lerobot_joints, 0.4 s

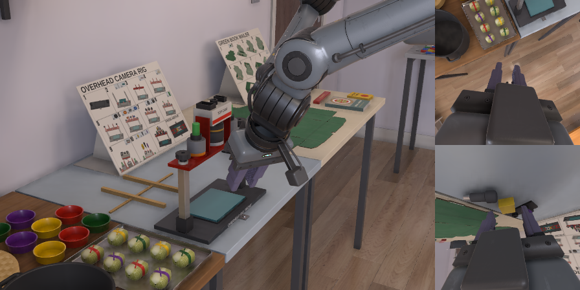R joints 66 46 -125 83 -36 -45 -1, 454 -444 822, 34 -45 -83, 79 61 0, 58. L joints 40 100 -68 116 -35 16 55, 376 422 1076, 33 -46 -83, -81 -58 0, 25. Torso joints 577. Base. Camera 266 1311 1480, 16 -92 -35, -99 -17 0
{"right_j1.pos": 65.9, "right_j2.pos": 46.4, "right_j3.pos": -124.6, "right_j4.pos": 83.2, "right_j5.pos": -35.8, "right_j6.pos": -45.2, "right_j7.pos": -1.2, "right_grip.pos": 62, "left_j1.pos": 40.4, "left_j2.pos": 100.1, "left_j3.pos": -67.8, "left_j4.pos": 116.3, "left_j5.pos": -34.8, "left_j6.pos": 16.1, "left_j7.pos": 55.1, "left_grip.pos": 27, "t1.pos": 577.4, "forward.pos": 0.0, "left.pos": 0.0, "turn_left.pos": 0.0}

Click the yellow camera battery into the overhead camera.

{"right_j1.pos": 63.1, "right_j2.pos": 43.7, "right_j3.pos": -124.8, "right_j4.pos": 78.7, "right_j5.pos": -32.9, "right_j6.pos": -44.0, "right_j7.pos": -1.9, "right_grip.pos": 62, "left_j1.pos": 40.4, "left_j2.pos": 100.1, "left_j3.pos": -67.8, "left_j4.pos": 116.3, "left_j5.pos": -34.8, "left_j6.pos": 16.1, "left_j7.pos": 55.1, "left_grip.pos": 27, "t1.pos": 577.5, "forward.pos": 0.1, "left.pos": -0.3, "turn_left.pos": 0.0}
